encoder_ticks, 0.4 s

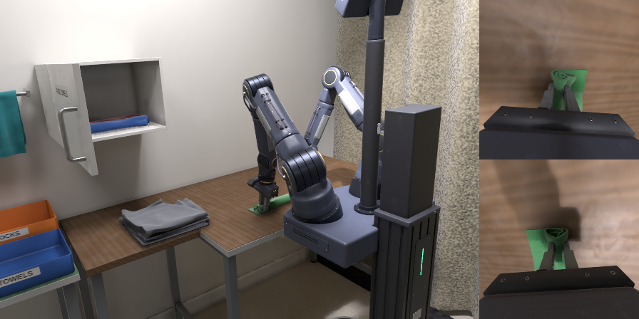R joints -12 49 -7 117 -74 16 -14, 433 -137 25, 20 1 -98, -98 -4 -20, 18. L joints -23 53 -8 115 -67 17 -7, 427 83 25, 19 0 -98, 98 4 19, 19. Torso joints 536. Base. Camera -718 958 665, 80 -53 -28, -57 -82 -6
1910,2607,1970,3383,1202,2230,1890,18,1791,2651,1955,3360,1286,2245,1972,19,536,0,0,2048

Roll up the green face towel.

2060,2616,2153,3296,1433,2438,1616,15,1952,2652,2136,3277,1462,2440,1730,16,536,0,0,2048
